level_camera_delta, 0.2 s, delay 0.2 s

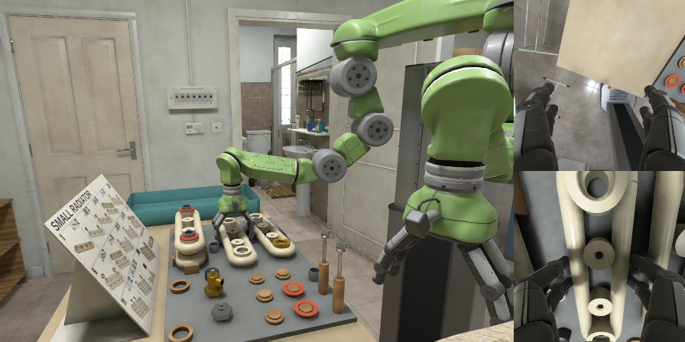R -84 421 928, 0 100 0, 97 0 25, 83, tips 18 -49 147, 18 49 147, -18 49 147, -18 -49 146. L 232 247 348, 0 100 0, -57 0 82, 126, tips 18 74 147, 18 -74 147, -18 -74 147, -18 74 147. Base. Camera 458, 0 21 98, 100 2 0

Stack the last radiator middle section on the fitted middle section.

R500495501500500500481t500525497i500461493m500461493r500540492 L500500500 B500500500
